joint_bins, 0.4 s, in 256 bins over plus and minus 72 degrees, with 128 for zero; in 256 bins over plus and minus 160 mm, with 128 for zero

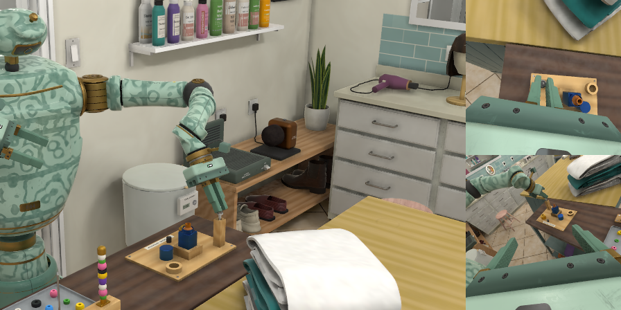R joints 59 42 -31 143 -130 81 2, 399 -52 270, 38 82 -43, 88 -47 -12, 110. L joints 103 58 -99 102 -141 77 40, 613 333 117, 56 9 -82, 17 -99 0, 11. Torso joints 290. Camera 1917 -621 822, -75 57 -33, 59 80 4

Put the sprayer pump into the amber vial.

128 128 128 128 128 128 128 255 141 127 132 127 135 142 116 19 128
